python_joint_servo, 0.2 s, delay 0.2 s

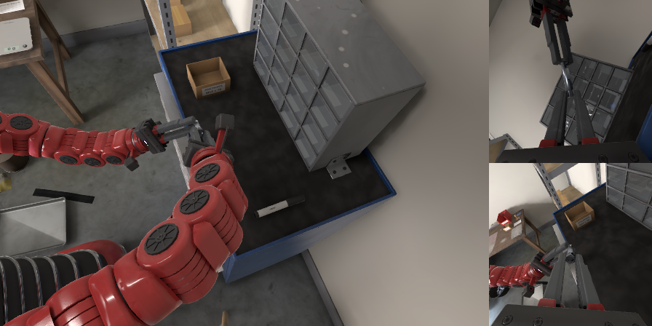R joints 44 32 -29 1 56 -26 138, 699 63 163, 10 80 -60, 82 -40 -40, 17. L joints -54 -4 32 15 -101 -17 -74, 695 124 113, 83 -29 47, 30 -49 -82, 12. Torso joints 733. Camera 628 -257 699, 23 38 -90, 93 -37 8
right.servo_j([0.777, 0.563, -0.511, 0.012, 0.977, -0.446, 2.411])
right.gripper.move(0.017)
left.servo_j([-0.937, -0.073, 0.560, 0.261, -1.757, -0.304, -1.299])
left.gripper.move(0.012)
torso.move(0.733)

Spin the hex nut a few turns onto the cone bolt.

right.servo_j([0.780, 0.581, -0.516, -0.007, 1.030, -0.435, 2.686])
right.gripper.move(0.032)
left.servo_j([-0.937, -0.073, 0.560, 0.262, -1.754, -0.303, -1.302])
left.gripper.move(0.000)
torso.move(0.734)
